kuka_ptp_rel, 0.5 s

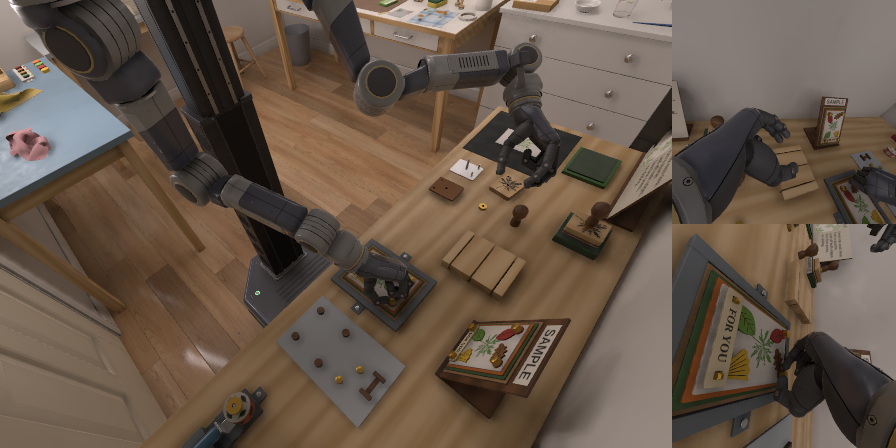R joints -34 10 20 73 10 -36 -65, 538 -60 820, 47 -26 -84, 49 87 0, 3, tips 17 33 107, 18 58 108, 7 45 64, -10 42 58, -22 42 52. L joints -6 50 71 63 14 -95 -32, 595 242 1000, 1 -80 -60, -100 -1 0, 40, tips 15 -20 124, 24 -74 126, 7 -75 126, -10 -40 66, -22 -39 60. Torso joints 701. Base. Camera 723 -316 1484, -50 39 -77, 71 70 -11

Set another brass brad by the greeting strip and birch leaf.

R: GRIP(11.2)
R: SET_thumb({thumb_x -0.1, thumb_y -4.6, thumb_z 0.3})
R: SET_index({index_x -1.1, index_y 8.0, index_z 0.4})
R: SET_middle({middle_x 0.0, middle_y -1.4, middle_z 6.7})
R: SET_ring({ring_x 0.1, ring_y -1.1, ring_z 4.1})
R: SET_little({little_x 0.0, little_y -0.9, little_z 2.8})
L: PTP_REL {A1 -0.02, A2 -0.01, A3 0.01, A4 0.05, A5 0.01, A6 -0.03, A7 0.01}
L: GRIP(39.9)
